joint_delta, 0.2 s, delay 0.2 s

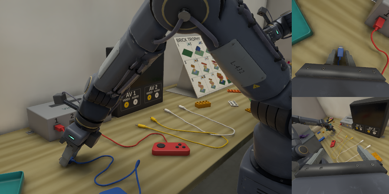R joints 5 -10 -2 128 53 59 90, 343 -99 270, 29 86 -42, 85 -44 -30, 110. L joints 71 33 44 104 94 -30 60, 454 524 16, 41 28 -87, 57 -82 0, 31. Torso joints 427. Camera -126 736 365, 74 -61 -29, -63 -77 1

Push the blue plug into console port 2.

L500500500500500500500469
